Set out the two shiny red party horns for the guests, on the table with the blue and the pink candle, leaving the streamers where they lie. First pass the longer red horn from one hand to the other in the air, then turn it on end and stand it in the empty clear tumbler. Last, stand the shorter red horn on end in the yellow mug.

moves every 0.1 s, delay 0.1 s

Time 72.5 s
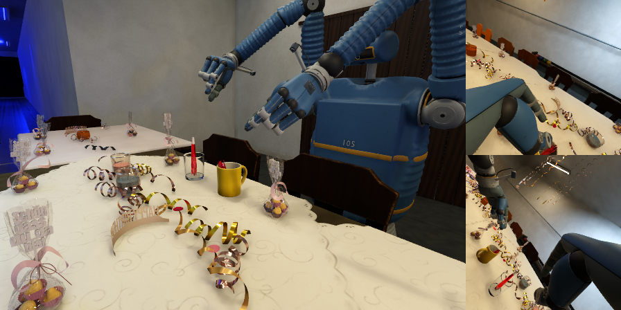C515 R476507539460582460483451415018t526544698i528606700m511570620r481565606e589412567 L515527444424563517514491599015t526454698i529396700m511430620r482435606e656416464

hold
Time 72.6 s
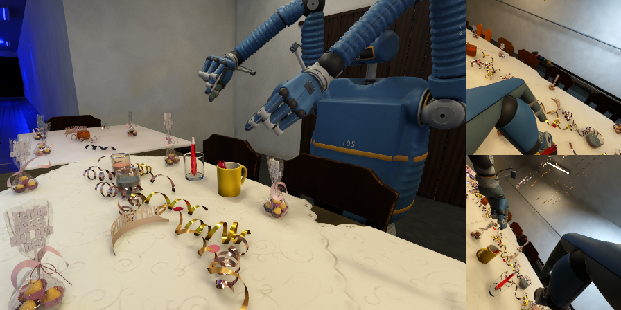C515 R476507539460582460483451415018t526544698i528606700m511570620r481565606e589412567 L515527444424563517514491599015t526454698i529396700m511430620r482435606e656416464

done
